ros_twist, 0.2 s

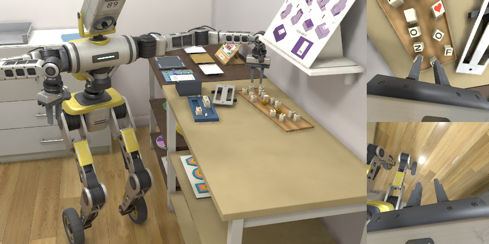R 270 -282 103, -12 -6 -99, 47 -88 0, 30. L 280 699 72, 0 0 -100, -74 -67 0, 30. Base. Camera 1723 -636 792, -76 48 -44, 53 85 1

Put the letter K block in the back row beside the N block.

right_twist: {linear: {x: 0.000, y: 0.000, z: 0.000}, angular: {x: 0.00, y: 0.00, z: 0.00}}
right_gripper: {position: 0.030}
left_twist: {linear: {x: 0.004, y: 0.020, z: -0.005}, angular: {x: 0.00, y: 0.00, z: 0.64}}
left_gripper: {position: 0.030}
cmd_vel: {linear: {x: 0.000, y: 0.000}, angular: {z: 0.00}}
